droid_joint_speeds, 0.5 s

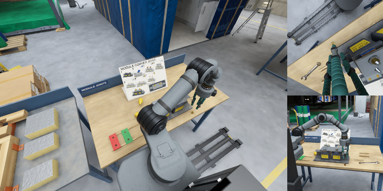R joints 8 73 54 75 -16 60 75, 289 -472 911, 0 0 -100, -15 99 0, 36. Torso joints 806. Base. Camera 9 131 1637, 58 -31 -76, -47 -88 0

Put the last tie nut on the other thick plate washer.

[0.06, -0.05, 0.27, -0.03, 0.09, -0.29, -0.48, 0.72, 0.000, 0.000, 0.000, 0.000]
